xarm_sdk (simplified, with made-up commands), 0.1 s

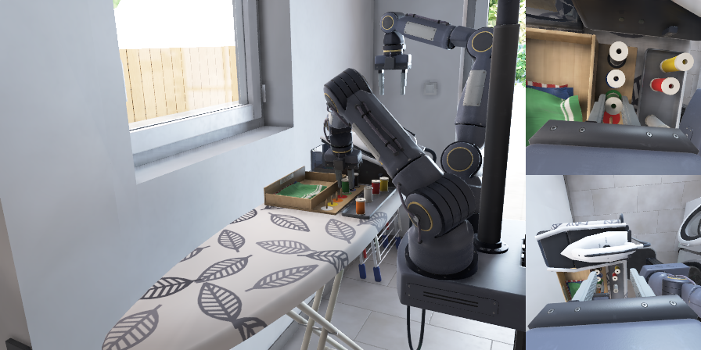R 323 -395 1245, 0 0 -100, -100 -1 0, 60. L 416 -196 958, 0 -26 -97, -100 0 0, 27. Base. Camera -85 1187 1399, 49 -83 -26, -87 -50 -5
right.set_servo_cartesian([322.9, -395.3, 1245.4, 179.9, -0.2, -89.4])
right.set_gripper_position(462)
left.set_servo_cartesian([416.3, -196.3, 958.0, -180.0, -15.1, -90.0])
left.set_gripper_position(209)
base.move(0.0, 0.0, 0.0)

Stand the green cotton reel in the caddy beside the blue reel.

right.set_servo_cartesian([323.0, -395.4, 1245.3, 179.9, -0.2, -89.4])
left.set_servo_cartesian([417.2, -196.2, 958.2, -180.0, -15.1, -90.0])
left.set_gripper_position(318)
base.move(0.0, -0.1, 0.0)
